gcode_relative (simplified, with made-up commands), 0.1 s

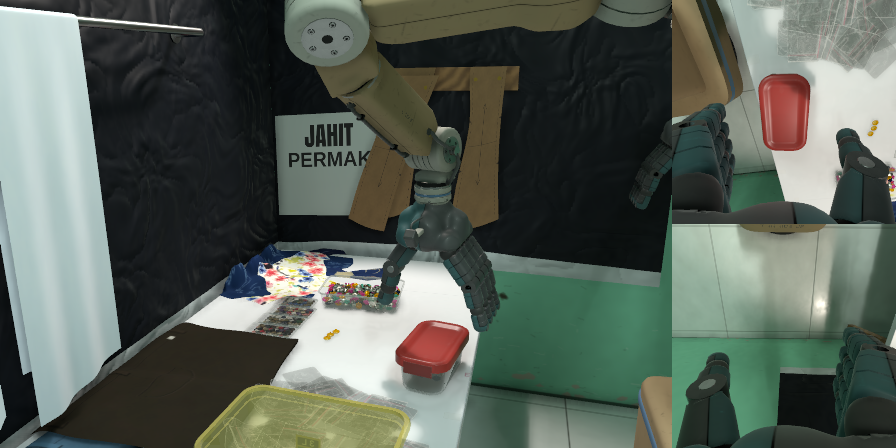R 669 15 260, 0 0 -100, 0 100 0, 156, tips 0 -96 181, 43 93 184, 14 93 184, -14 93 184, -43 93 184. L 223 487 146, 4 -3 -100, 16 99 -2, 156, tips 0 92 181, 43 -92 184, 14 -92 184, -14 -92 184, -43 -92 184. Camera -734 352 542, 92 30 -26, 31 -95 -2

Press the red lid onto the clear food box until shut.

T2 G91 G1 X0.2 Y0.0 Z1.2
T2 M100 (thumb) 0.0 1.7 -0.4
